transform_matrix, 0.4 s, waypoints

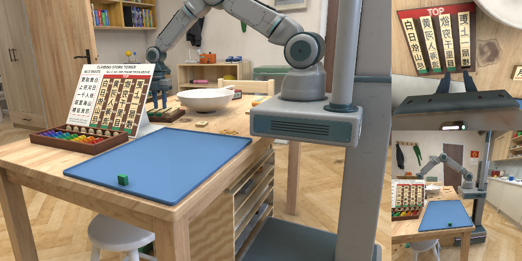R 663 32 72, 1 0 -100, -98 -21 -1, 31. Base. Camera -159 1058 334, 51 -81 -28, -85 -52 -5
matrix: 0.212 -0.977 0.011 0.663 -0.977 -0.212 -0.003 0.032 0.006 -0.010 -1.000 0.072; gripper: 0.031
base: 0.000 0.000 0.000

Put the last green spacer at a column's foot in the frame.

matrix: 0.212 -0.977 0.008 0.563 -0.977 -0.212 -0.003 0.032 0.005 -0.008 -1.000 0.076; gripper: 0.038
